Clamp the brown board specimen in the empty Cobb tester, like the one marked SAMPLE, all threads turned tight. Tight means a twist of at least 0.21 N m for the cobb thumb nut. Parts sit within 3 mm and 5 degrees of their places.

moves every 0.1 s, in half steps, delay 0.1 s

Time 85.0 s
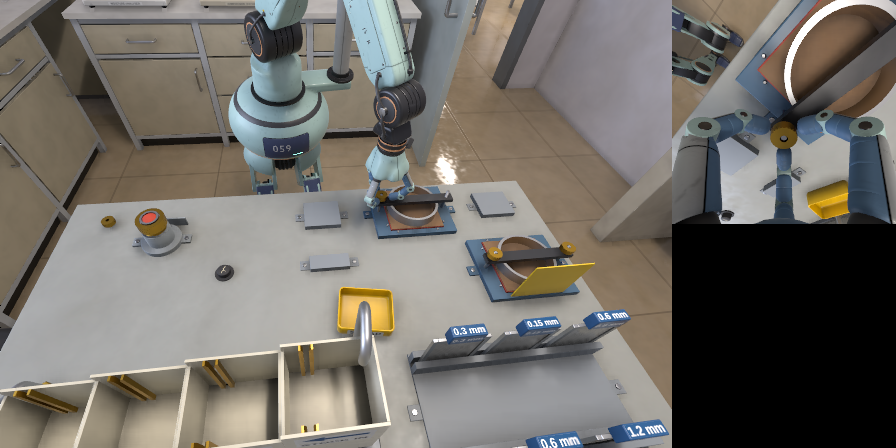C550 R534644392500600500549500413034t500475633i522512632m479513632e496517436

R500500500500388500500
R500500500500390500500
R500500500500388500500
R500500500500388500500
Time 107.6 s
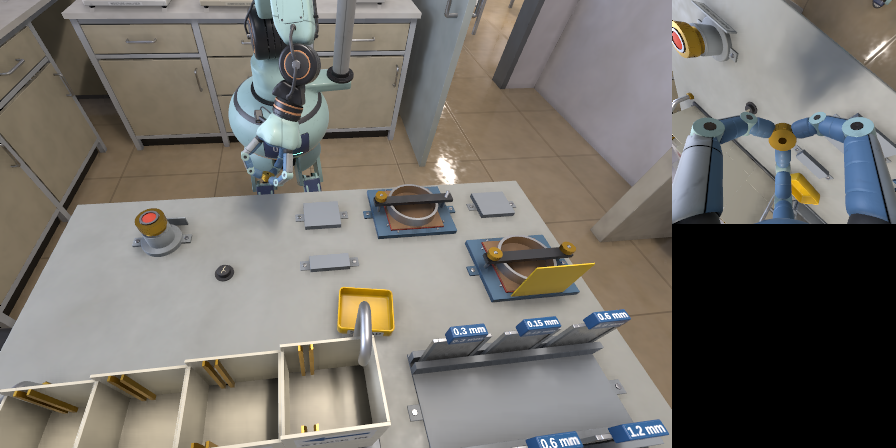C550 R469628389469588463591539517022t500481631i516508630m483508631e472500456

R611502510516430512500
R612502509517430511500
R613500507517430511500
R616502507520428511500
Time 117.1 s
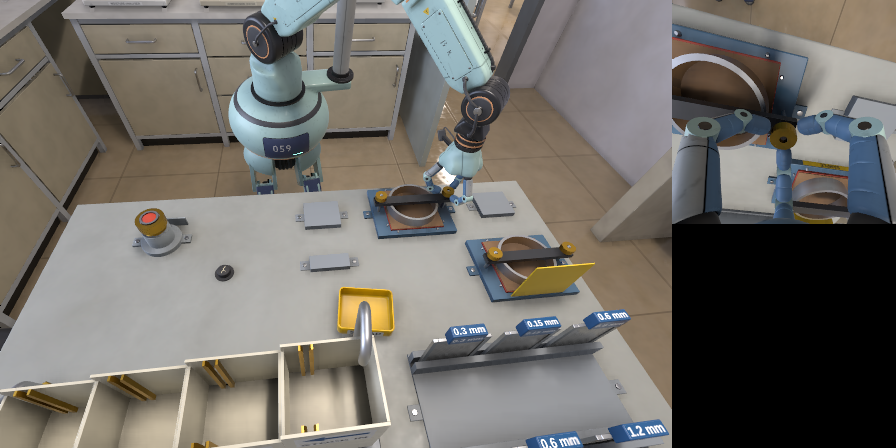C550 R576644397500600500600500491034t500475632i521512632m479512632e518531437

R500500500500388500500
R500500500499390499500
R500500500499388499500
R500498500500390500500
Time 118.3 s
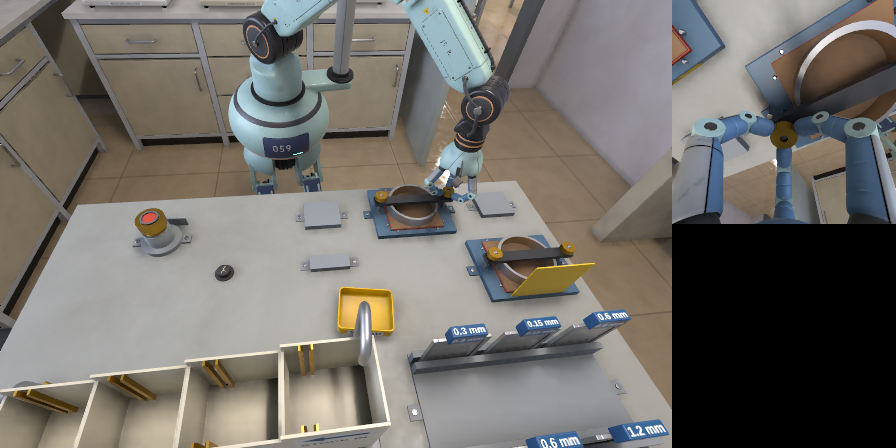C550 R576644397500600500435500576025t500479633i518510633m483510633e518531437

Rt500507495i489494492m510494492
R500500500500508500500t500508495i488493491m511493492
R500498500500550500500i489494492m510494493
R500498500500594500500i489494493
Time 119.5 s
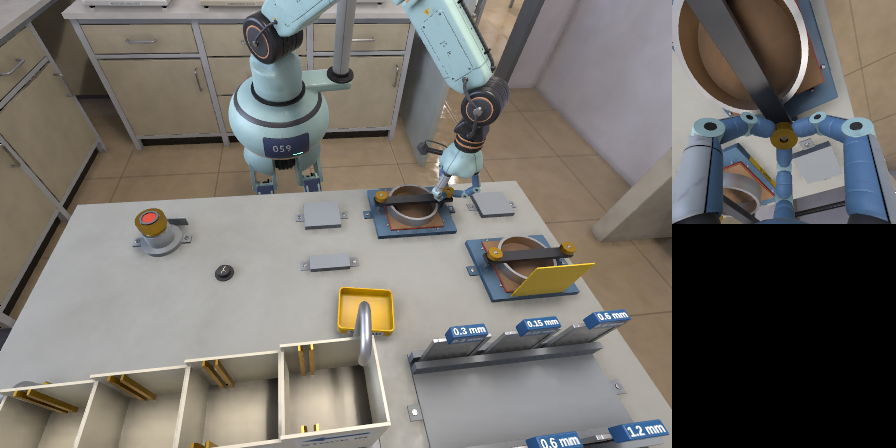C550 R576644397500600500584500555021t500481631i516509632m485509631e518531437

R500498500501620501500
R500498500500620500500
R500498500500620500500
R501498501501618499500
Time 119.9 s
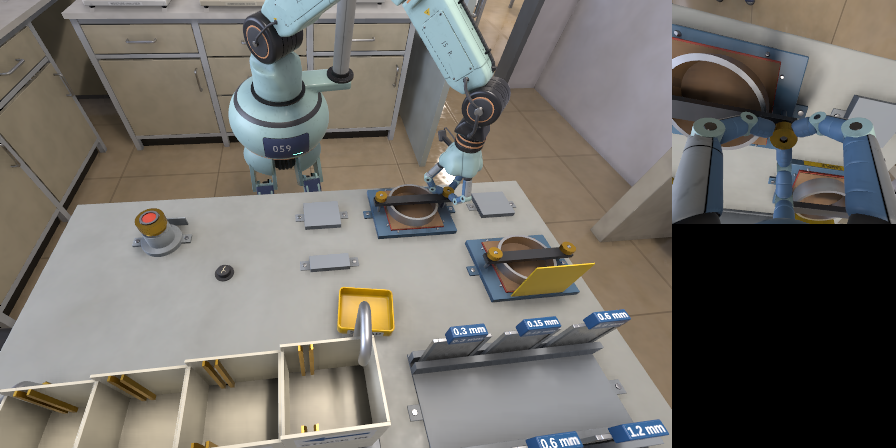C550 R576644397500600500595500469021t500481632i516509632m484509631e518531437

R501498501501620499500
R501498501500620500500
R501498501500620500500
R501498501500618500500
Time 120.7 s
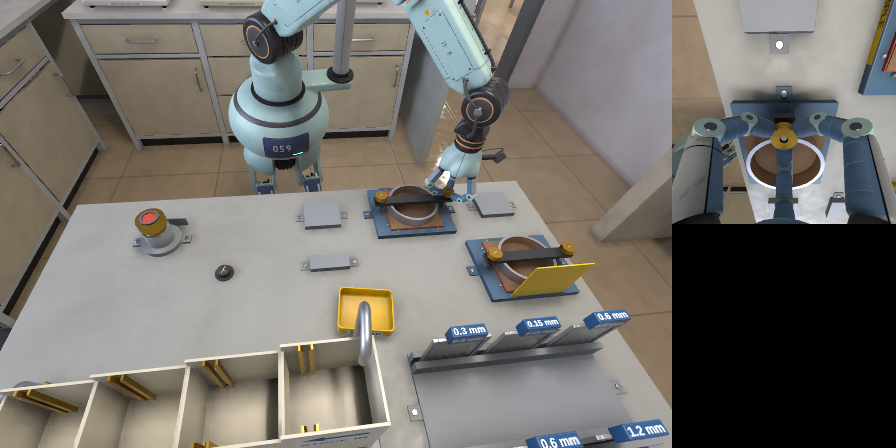C550 R576644397500600500450500413021t500481632i516509632m484509631e518531437

R500498500500618500500
R500498500499620501500
R501498501499618501500
R501498501500614500500t500508495i487494491m511492492
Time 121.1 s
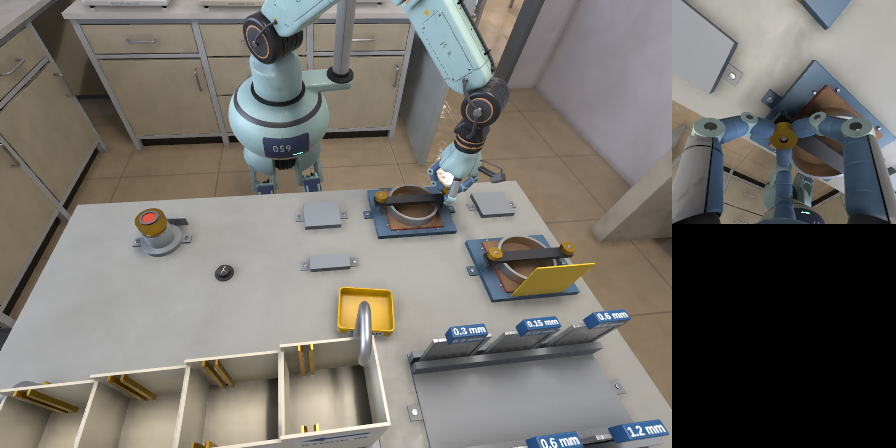C550 R576644397500600500401500485021t500481631i516509632m484509631e518531437

R501498501500570500500t500503499i495498498m504497498
R501498501499526501500t500499500i501500500m499500500
Rt500496500i502501500m497501500
R500500500500494500500t500495500i503502500m496502500
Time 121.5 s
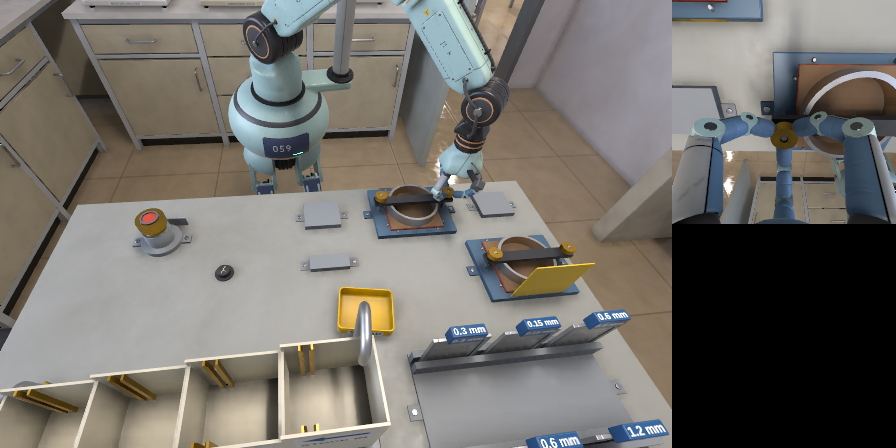C550 R576644397500600500408500539023t500480632i517509633m484510632e518531437

R500500500500456500500
R500500500500414500500i502501499
R500500500500392500500i502501500m498501500
R499500501500390500500
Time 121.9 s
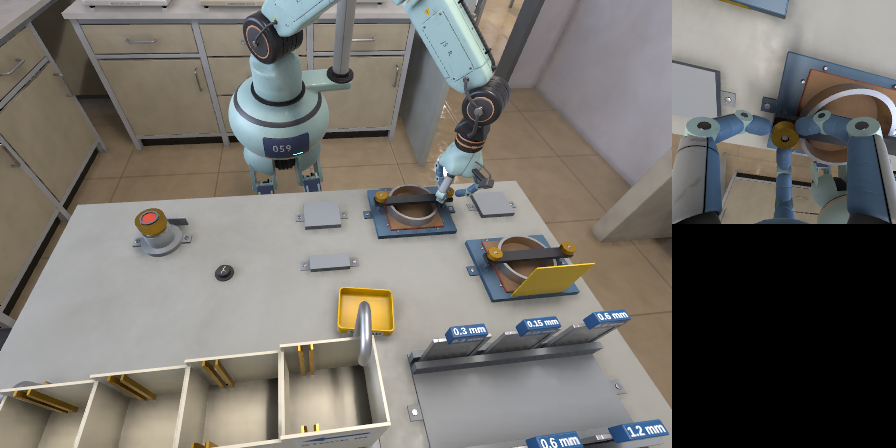C550 R576644397500600500400500507031t500476632i520511632m480512632e518531437

R499500501500388500500i501501500
R500500500501388499500
R500500500501390499500i500501500
R499500499500390500500t500500501
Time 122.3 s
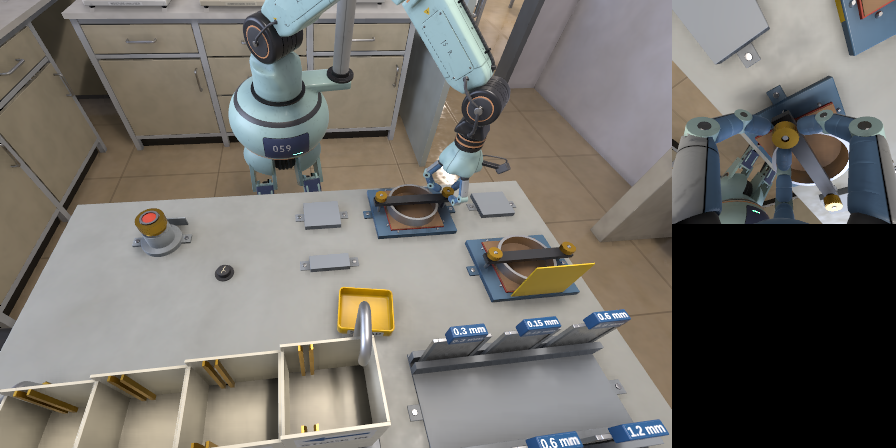C550 R576644397500600500428500431033t500475632i522512632m479512632e518531437

R500500500499390499500m500500501
R500500500500390500500
R500500500500390500500
R501500499500390500500
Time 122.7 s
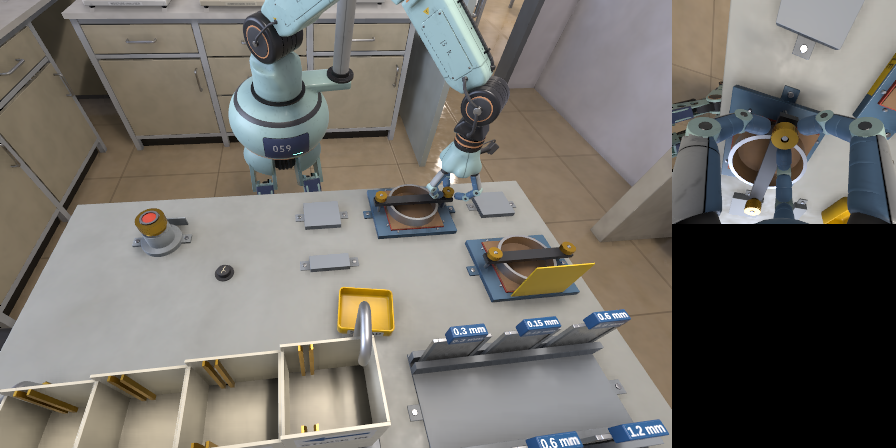C550 R576644397500600500503500400034t500475633i521513632m479512633e518531437

R500500500500388500500
R500500500500388500500
R500500500500388500500
R500500500500390500500
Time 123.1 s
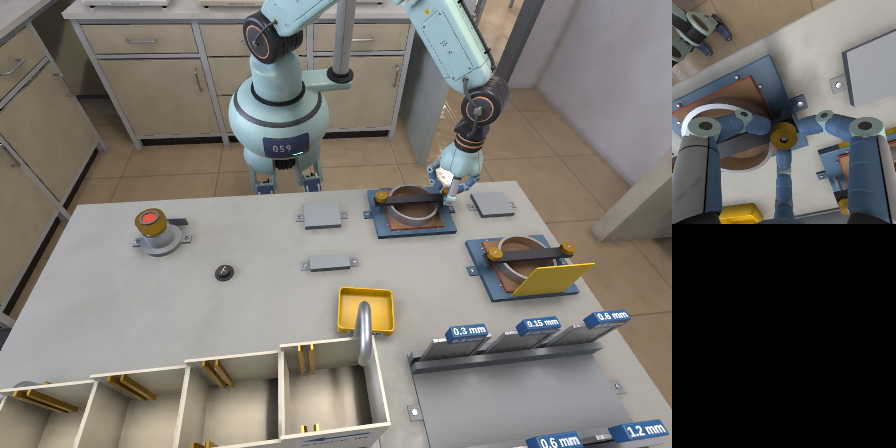C550 R576644397500600500576500435034t500475633i521513632m479512633e518531437

R500500500500390500500
R500500500500390500500
R500500500500388500500
R500500500500390500500
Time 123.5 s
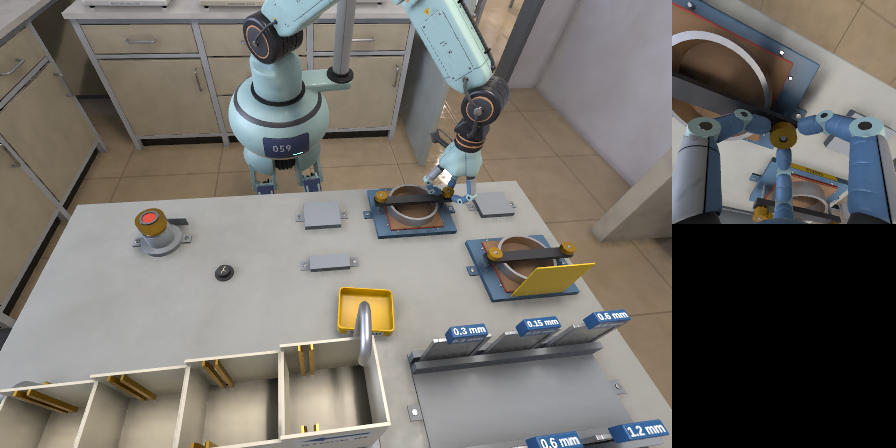C550 R576644397500600500599500513034t500475633i521513632m479512633e518531437

R500500500500388500500
R500500500500388500500
R500500500500390500500
R500500500500390500500
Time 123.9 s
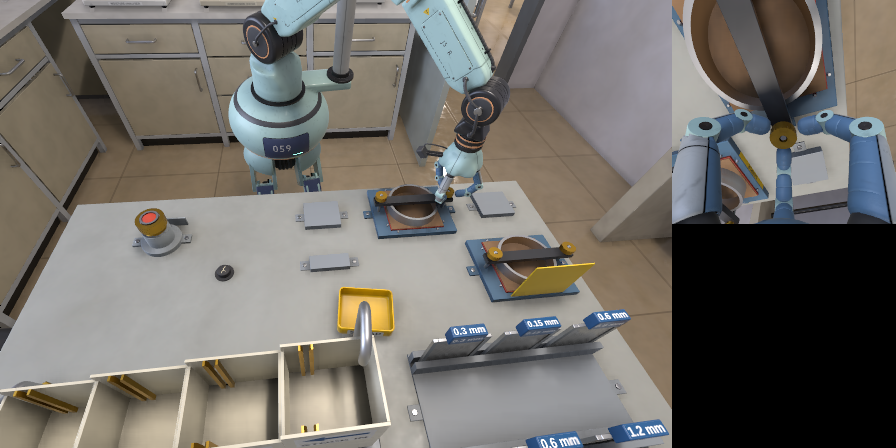C550 R576644397500600500557500582034t500475633i521513632m479512633e518531437

R500500500500390500500
R500500500499388499500t500505500i496498501m505497500
R500500500499390499500
R500500500500396500500t500505500i496497500m505497500
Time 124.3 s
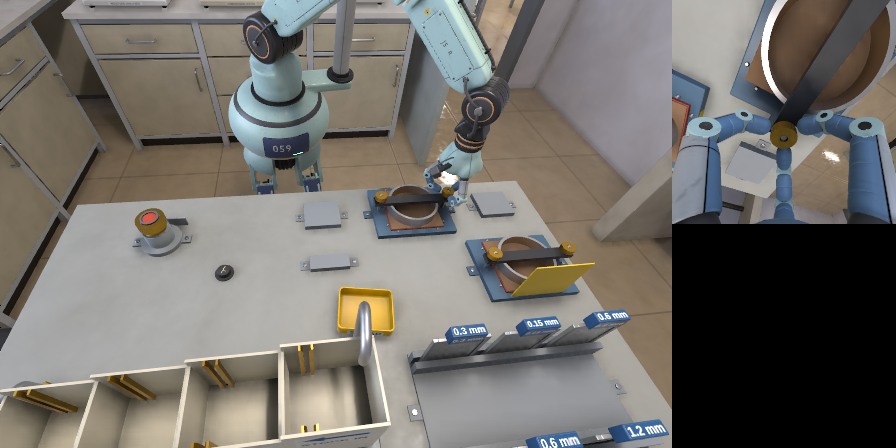C550 R576644397500600500478500597032t500476633i521512633m480512633e518531437

R500500500500436500500t500499500i495497500m504498500
R500500500500478500500t500501498i496498497m504498497
Rt500506495i491494493m510495492
Ri490494493m511495493
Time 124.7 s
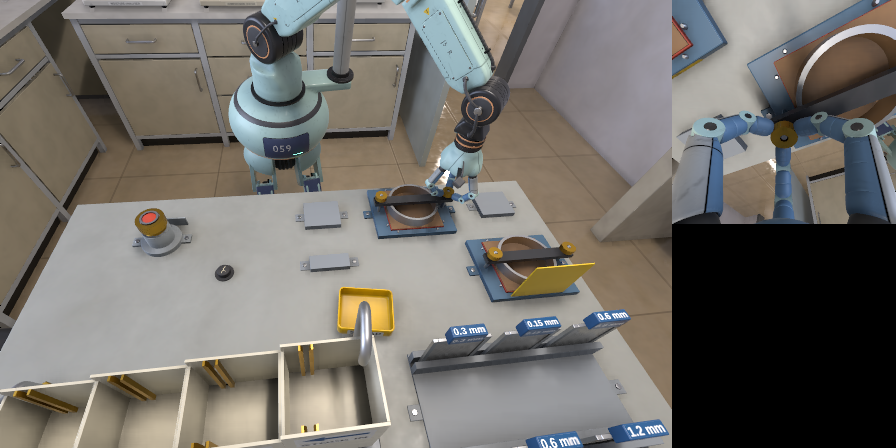C550 R576644397500600500434500575024t500479633i517510633m483509634e518531437

R500500500500508500500t500507496i488493492m513495492
R500498500500550500500i489493492m512495492
R500498500500594500500
R499498499500616500500t500507496i488493492m512494492
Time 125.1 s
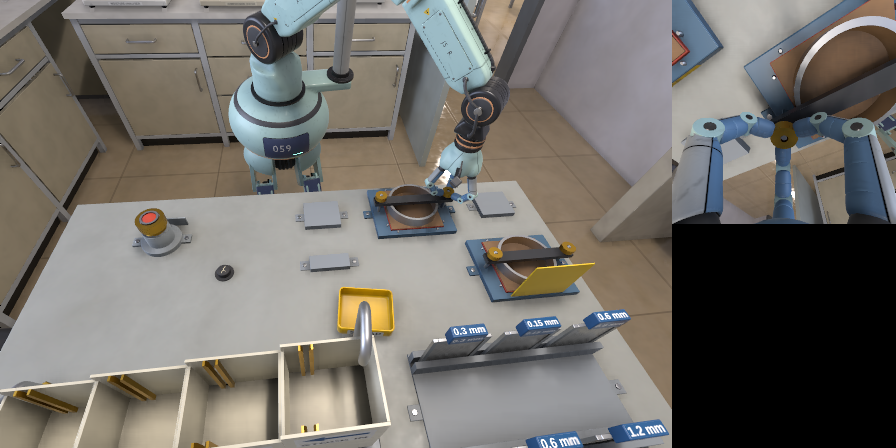C550 R576644397500600500446500584022t500480631i516509632m484508632e518531437

R499498499500618500500t500509495i486492490m514493490
R499498499500620500500t500510495i484491489m516492489
R499498501501620499500t500511494i484491488m516492488
R499498501501622499500
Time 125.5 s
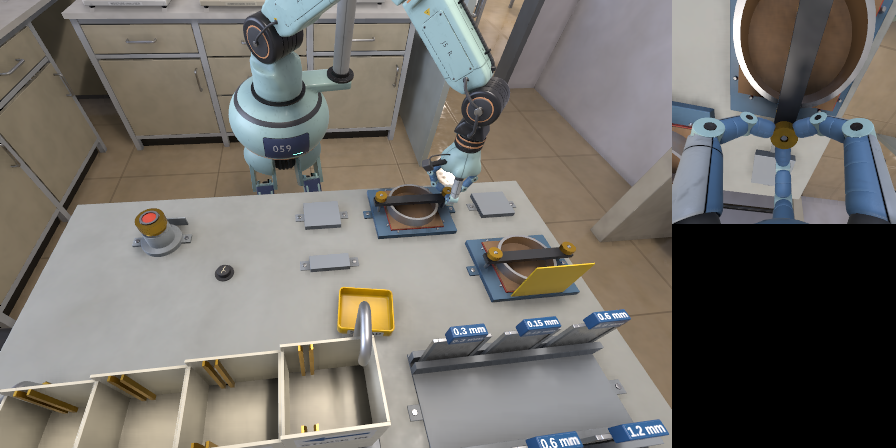C550 R576644397500600499530501595021t500481631i516510632m484508632e518531437

R499498501503622500500
R499498501501618501500
R500498503500618500500
R500498503500620500500
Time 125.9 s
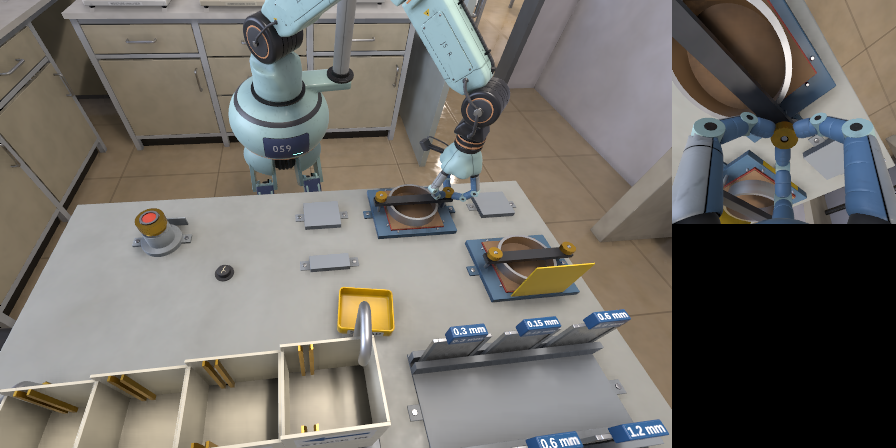C550 R576644397500600500593500536021t500481631i516510632m484507632e518531437

R500498503501622499500
R500498503501620499500
R501498501500618500500
R501498501500620500500
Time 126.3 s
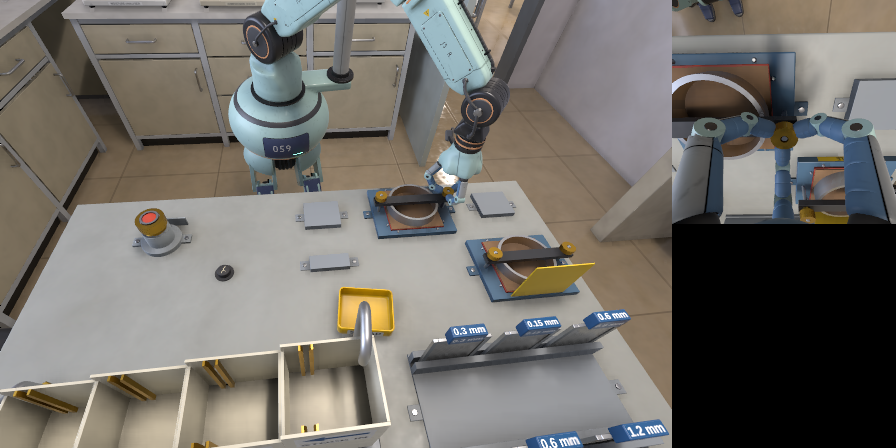C550 R576644397500600500586500449021t500481631i516510632m484507632e518531437

R501498501499622499500
R501498501499618499500t500510494m517493488
R501498501500618500500
R501498501500620500500
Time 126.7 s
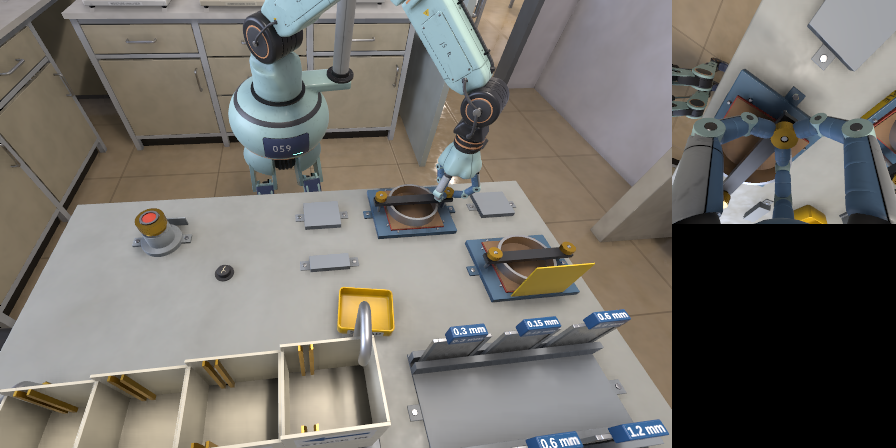C550 R576644397500600500515500401021t500481631i516510632m484507632e518531437

R503498500500620500500
R503498500499622501500
R503498500499622501500
R503498500500618500500
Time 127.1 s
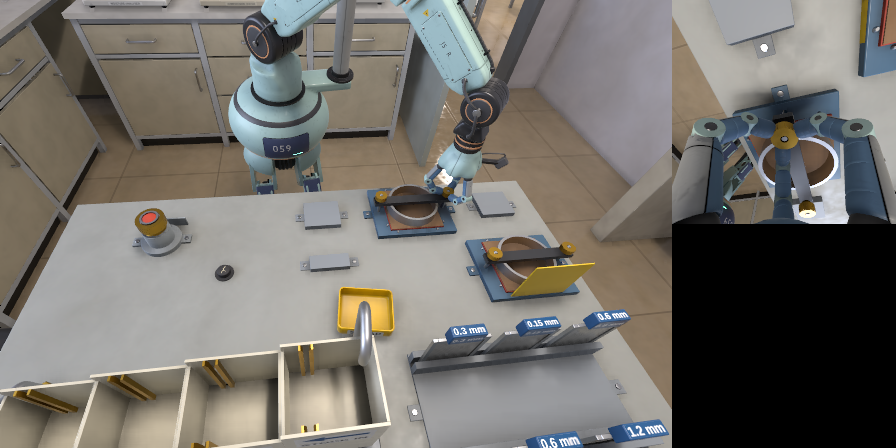C550 R576644397500600501440501420021t500481631i516510632m484508632e518531437

R501498499500620500500
R501498499499622501500
R500498500499610501500t500507495i488492491m513495491
R500498500500572500500t500503499i495497498m505498498
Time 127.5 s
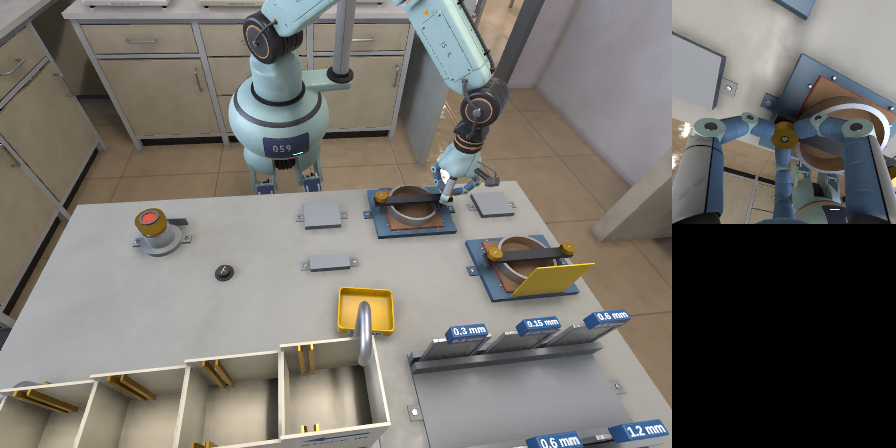C550 R576645397500600500400500508021t500481631i516510632m484508632e518531437

R500498500500528500500t500499500i500501500m499500500
Rt500497500i502502500m497501500
R500500500501494501500t500495500i504503500m496502500
R500500500500456500500i503502499
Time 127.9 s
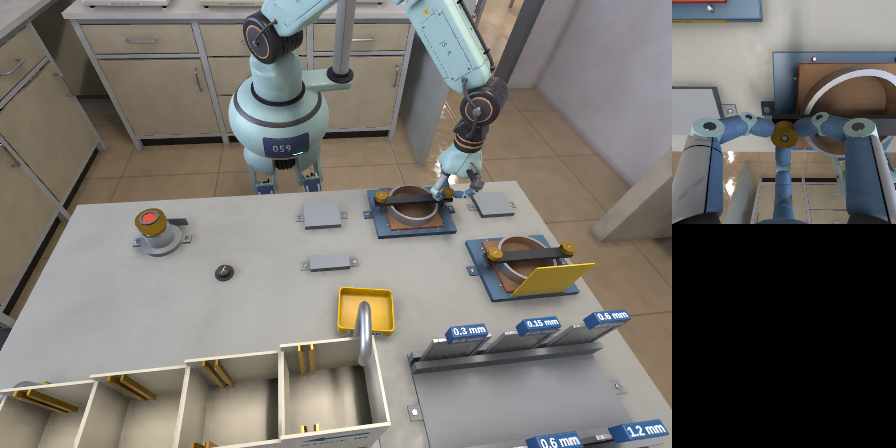C550 R576644397500600500408501540025t500480632i518511633m482509633e518531437

R500500500500412500500t500498500m497502500
R500500500500392500500t500499500i501500500m498502500
R500500500500390500500t500499501
R499500499500388500500i501500501
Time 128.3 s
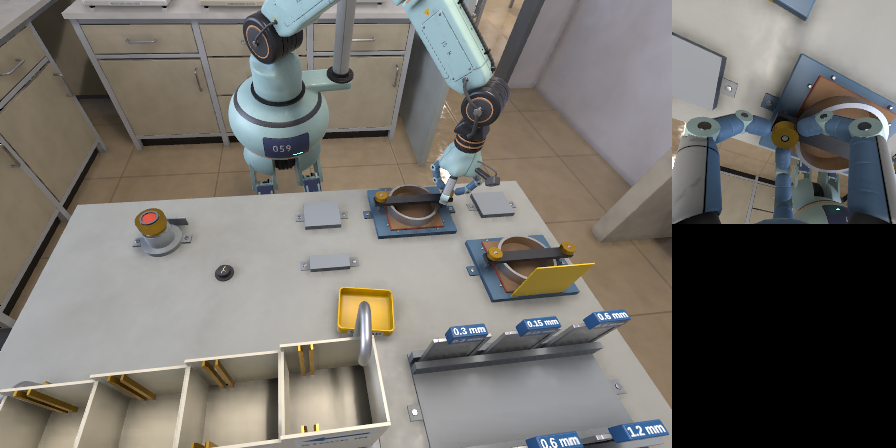C550 R576644397500600500400500497032t500476632i520513632m479511633e518531437

R500500500500388500500m500501500
R500500500500390500500
R500500500500388500500
R500500500500390500500
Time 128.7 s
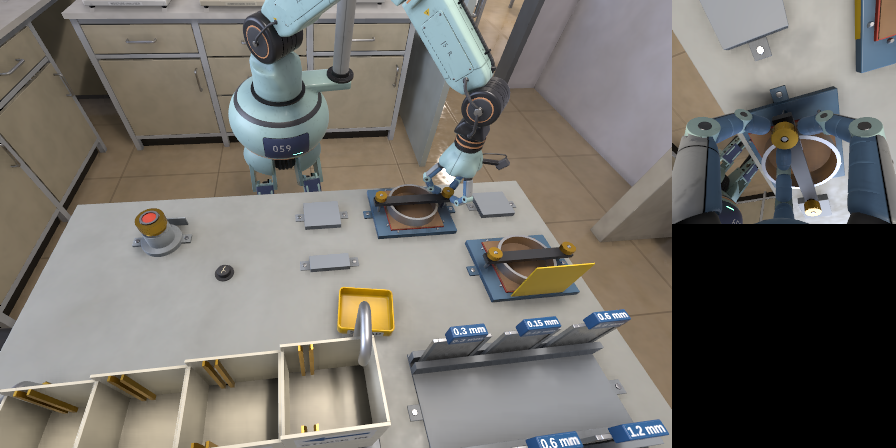C550 R576644397500600500444500417034t500475633i521513633m479512633e518531437

R500500500500388500500
R500500500501388499500
R500500500501388499500
R500500500500390500500
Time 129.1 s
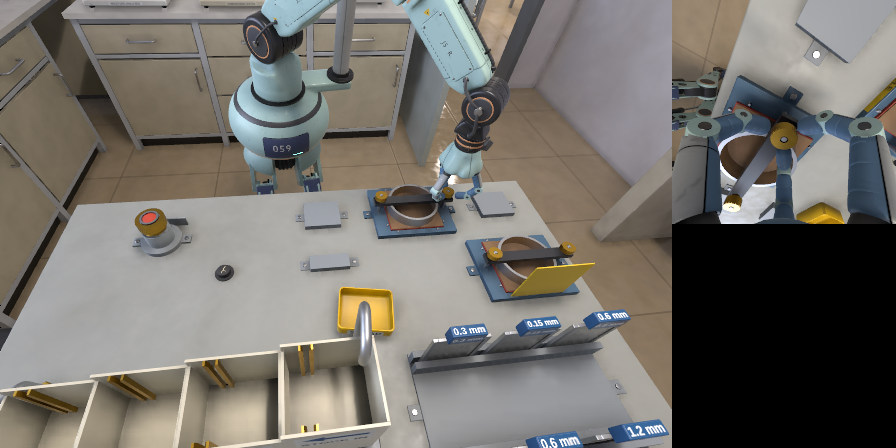C550 R576644397500600500523500403034t500475633i521513633m479512633e518531437

R500500500500388500500
R500500500500390500500
R500500500499388499500
R500500500500390500500
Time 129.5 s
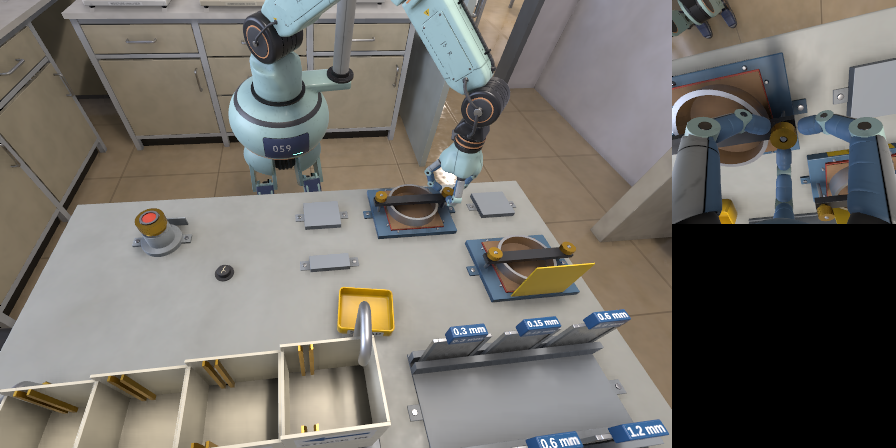C550 R576644397500600500588500452034t500475633i521513633m479512633e518531437

R500500500500390500500
R500500500500390500500
R500500500500388500500
R500500500500388500500
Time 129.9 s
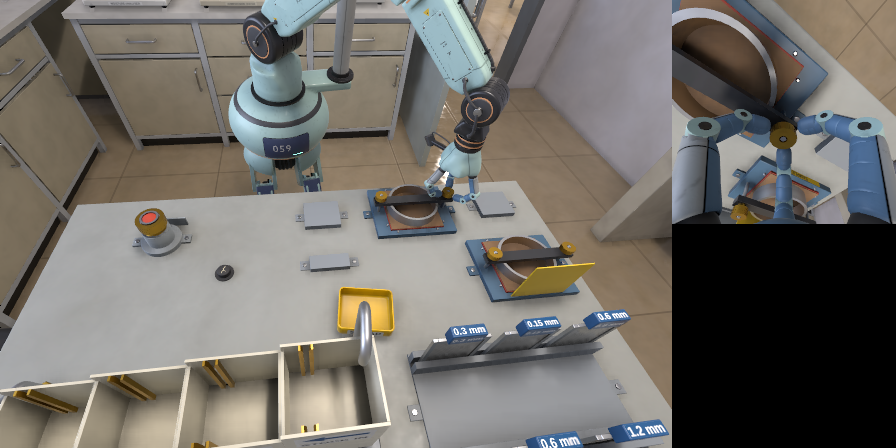C550 R576644397500600500595500532034t500475633i521513633m479512633e518531437

R500500500500388500500
R500500500500390500500
R500500500499388499500
R500500500499388499500
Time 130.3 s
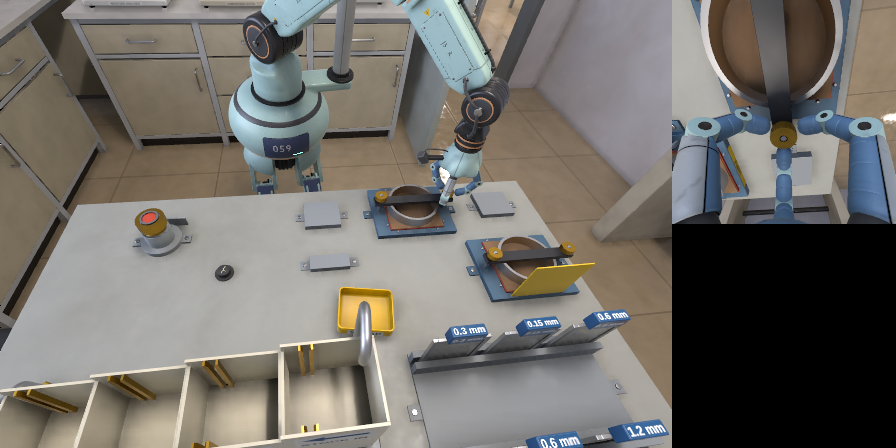C550 R576644397500600500539500592034t500475633i521513633m479512633e518531437

R500500500500390500500t500505500i496497500m504497500
R500500500500388500500
R500500500500396500500t500505500i495497500m504497500
R500500500500436500500t500503500i495497500m505498500
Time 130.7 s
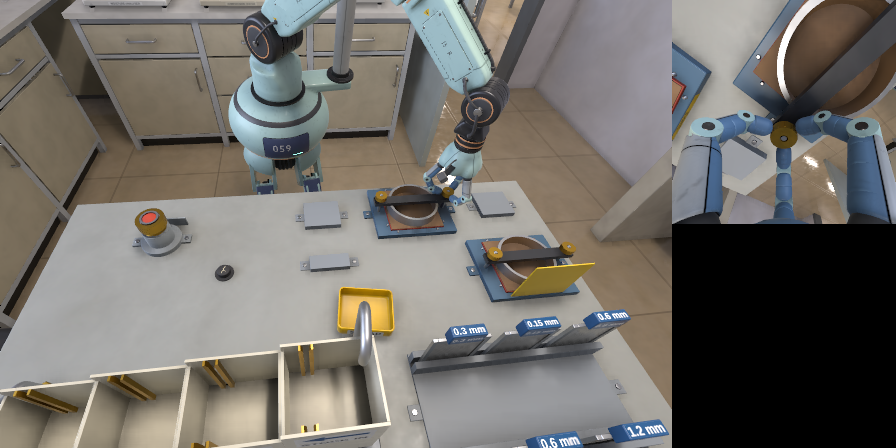C550 R576644397500600500458500591027t500479633i519511633m481510633e518531437

R500500500500476500500t500499499i499499499m501500499
Rt500503497i493495495m507497495
Rt500508494i488491490m513493490
R501500499500510500500m512493492
